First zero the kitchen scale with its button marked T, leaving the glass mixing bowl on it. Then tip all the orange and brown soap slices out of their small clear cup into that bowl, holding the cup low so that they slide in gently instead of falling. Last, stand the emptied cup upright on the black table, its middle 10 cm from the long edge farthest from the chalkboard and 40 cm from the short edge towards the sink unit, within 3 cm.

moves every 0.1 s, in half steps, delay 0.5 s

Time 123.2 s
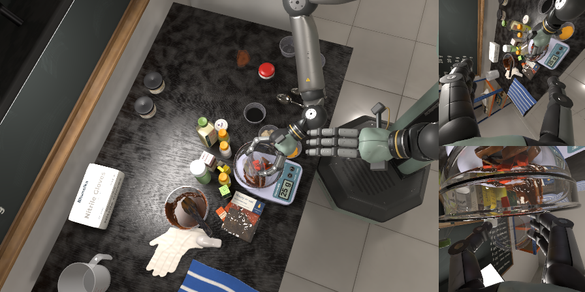C571 R511775325423535447555496417068t500455645i523531646m500540647r477535646e543700420 L551704314426566515566575496126t500576645i523426647m500426647r477426647e622652233

R502498500
hold
hold
hold
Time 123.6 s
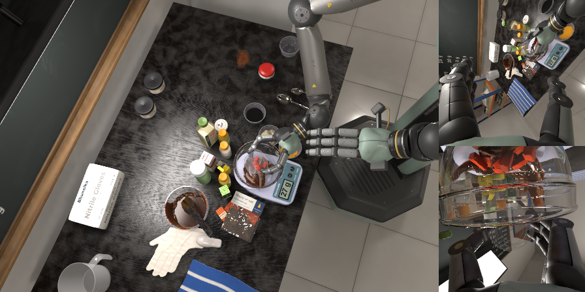C571 R512774326420525445556497417068t500455645i523531646m500540647r477535646e547708419 L551703314426566515566575496126t500576645i523426647m500426647r477426647e622652233

hold
R502500502
hold
hold
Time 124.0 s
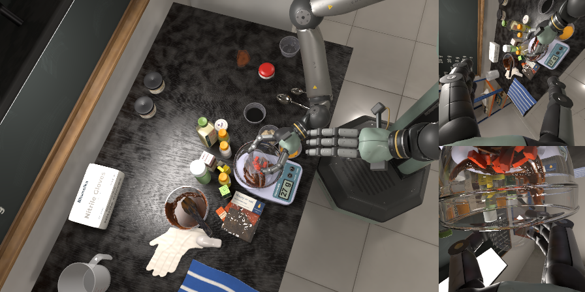C571 R512774326420523445556497417068t500455645i523531646m500540647r477535646e547708419 L551704314426566515566575496126t500576645i523426647m500426647r477426647e622652233

R502498502
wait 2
R504492501497502492500e503504522
R507484503491506483500e506502540
R510470511481510471500
R512460514471514458500
R520458521467520448500
R527462528465526445500
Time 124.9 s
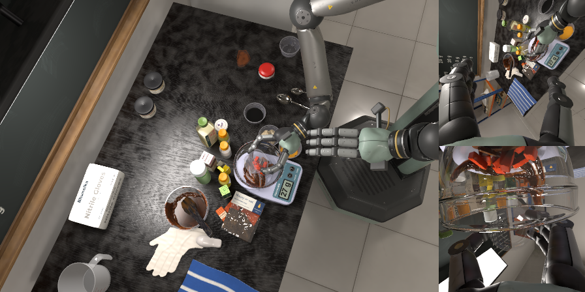C571 R512774326420524445556496417068t500455645i523531646m500540647r477535646e548709421 L551704314426566515566575496126t500576645i523426647m500426647r477426647e622652233

R534470533465530445500e513480571
R536478537465532447500e519486570
R536484537466534449500e529496566
R539490538466536451500e536506561
